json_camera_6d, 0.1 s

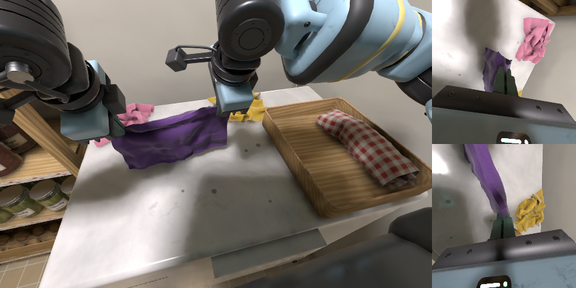R 11 -78 389, -12 31 94, -22 -93 28, 2. L -198 -31 351, -11 31 95, -23 -93 28, 2. Base. Camera 390, 0 -67 -74
{"right": {"position": [0.011, -0.078, 0.389], "rotation": [-0.969, 0.173, -0.177, -0.219, -0.934, 0.283], "gripper": 0.002}, "left": {"position": [-0.198, -0.031, 0.351], "rotation": [-0.967, 0.189, -0.172, -0.231, -0.933, 0.277], "gripper": 0.002}, "base": [0.000, 0.000, 0.000]}

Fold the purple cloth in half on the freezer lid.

{"right": {"position": [0.011, -0.078, 0.389], "rotation": [-0.969, 0.173, -0.176, -0.218, -0.934, 0.282], "gripper": 0.000}, "left": {"position": [-0.198, -0.031, 0.351], "rotation": [-0.967, 0.189, -0.172, -0.231, -0.933, 0.276], "gripper": 0.000}, "base": [0.000, 0.000, 0.000]}
